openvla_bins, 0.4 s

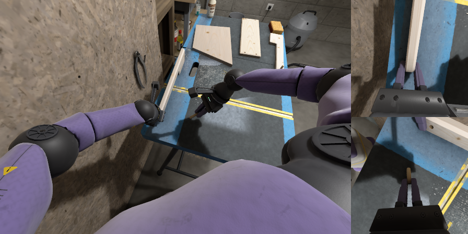R 88 -16 557, -48 51 71, -31 -86 41, 8. L -65 -6 587, 14 5 99, 96 24 -15, 18. Camera 515, 0 -53 -85

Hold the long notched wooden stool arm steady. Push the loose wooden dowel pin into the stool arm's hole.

104 131 136 115 110 184 0 128 128 128 128 128 128 0
